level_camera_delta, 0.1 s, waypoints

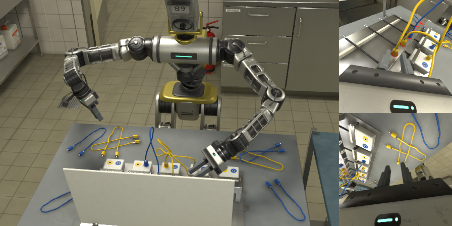R -343 1056 1508, 39 92 -2, -51 24 82, 28. L 53 1129 1214, -84 45 -31, -34 0 94, 28. Base. Camera 1240, -2 57 82, 100 4 0

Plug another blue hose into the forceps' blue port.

R494504501493484504500 L517486506500500500500 B499500500
